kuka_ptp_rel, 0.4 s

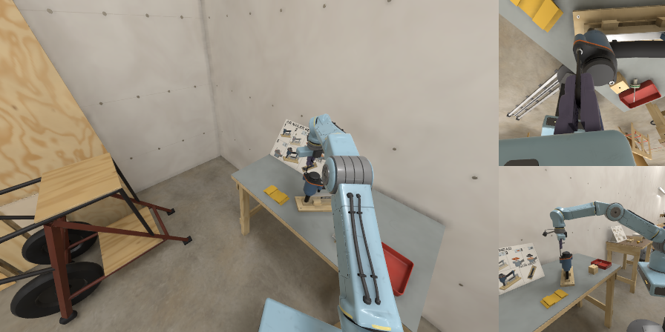R joints -15 55 -6 45 -24 97 131, 721 156 1087, 0 0 -100, 50 -86 0, 4. Torso joints 584. Camera 20 214 1583, 73 27 -63, 34 -94 0

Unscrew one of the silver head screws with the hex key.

PTP_REL {A1 2.45, A2 1.17, A3 7.03, A4 -2.67, A5 -6.99, A6 2.04, A7 -42.93}
GRIP(0.0)
